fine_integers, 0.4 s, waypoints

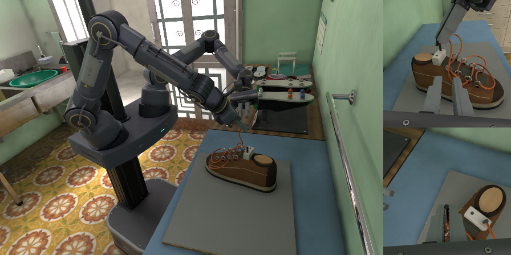R 572 83 213, 42 47 -77, 71 -70 -4, 5. L 523 187 191, 39 -87 -32, -92 -35 -18, 14. Base. Camera 877 -568 672, -54 65 -53, 80 58 -11
57241,8257,21345,-25070,-10317,-8733,506,52252,18734,19147,17135,-13584,13984,1412,0,0,0

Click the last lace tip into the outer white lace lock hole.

59558,5857,20764,-28098,-8002,-6860,12,54082,17512,18703,17746,-12598,13885,1412,3,19,1
